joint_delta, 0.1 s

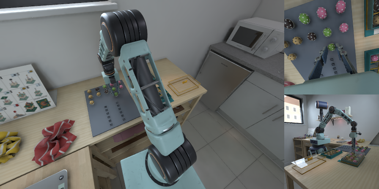R joints -11 38 0 92 -1 49 6, 559 106 50, 1 -1 -100, 10 -99 1, 34. Torso joints 393. Base. Camera -7 107 626, 62 -23 -75, -35 -93 0

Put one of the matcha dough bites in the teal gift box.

R499505500503499491501500
